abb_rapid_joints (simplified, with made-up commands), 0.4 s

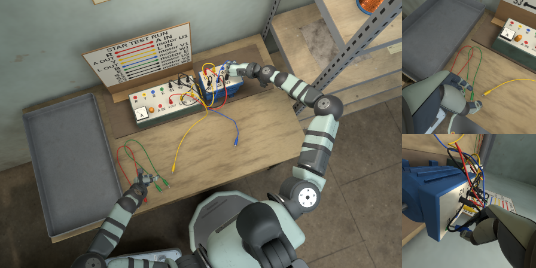R joints 108 59 34 79 -14 -13 -146, 645 -386 1009, 79 -22 -57, 26 96 0, 0, tips 10 31 104, 13 50 105, 6 38 52, -8 36 47. L joints 136 41 25 128 25 1 44, 429 152 1011, -7 -75 -65, -57 -51 65, 17, tips 13 -19 104, 13 -60 105, 5 -37 62, -8 -34 56. Torso joints 815. Base. Camera 209 72 2268, 20 -13 -97, -57 -82 0
T_ROB_R: MoveAbsJ [108.0,59.4,34.0,79.2,-13.8,-12.6,-146.0], v10, fine, tool0;
T_ROB_R: g_MoveTo 0.1;
T_ROB_R: Set_thumb [10.0,31.0,103.9];
T_ROB_R: Set_index [13.1,49.7,105.2];
T_ROB_R: Set_middle [5.6,37.8,52.4];
T_ROB_R: Set_ring [-8.4,36.0,46.5];
T_ROB_L: MoveAbsJ [136.3,41.0,24.8,127.9,25.0,1.3,44.2], v10, fine, tool0;
T_ROB_L: g_MoveTo 17.1;
T_ROB_L: Set_thumb [12.8,-18.8,104.2];
T_ROB_L: Set_index [13.1,-60.2,105.3];
T_ROB_L: Set_middle [4.7,-36.7,62.3];
T_ROB_L: Set_ring [-8.2,-33.8,55.9];
Set_torso [815.3];
Set_base [0.0,0.0,0.0];

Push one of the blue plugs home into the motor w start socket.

T_ROB_R: MoveAbsJ [111.4,64.3,30.9,82.2,-13.7,-14.2,-148.9], v100, fine, tool0;
T_ROB_R: g_MoveTo 0.2;
T_ROB_R: Set_thumb [13.4,46.1,98.1];
T_ROB_R: Set_index [15.5,34.5,99.2];
T_ROB_R: Set_middle [5.6,37.3,53.1];
T_ROB_R: Set_ring [-8.4,35.5,46.9];
T_ROB_L: g_MoveTo 17.4;
T_ROB_L: Set_thumb [13.0,-18.7,104.2];
T_ROB_L: Set_index [13.0,-60.7,105.3];
T_ROB_L: Set_middle [4.6,-36.8,62.4];
T_ROB_L: Set_ring [-8.2,-33.8,55.4];
